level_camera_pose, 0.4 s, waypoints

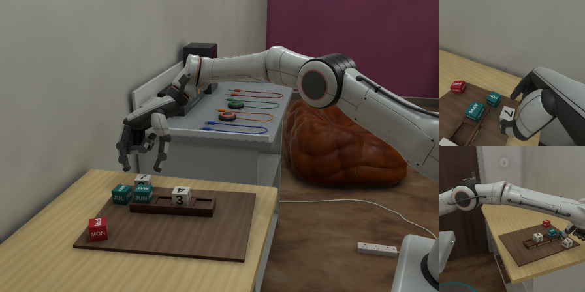R -210 482 1055, -4 86 -50, -100 0 9, 38, tips 21 25 177, 21 108 178, 9 62 105, -14 57 94, -30 55 84. Camera 562, -1 38 93, 100 2 0
R448621514496586450400500509038t500500500i500500500m500500500r500500500l500500500

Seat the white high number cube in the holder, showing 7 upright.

R448622513496586450400500509035t500504500i500496500
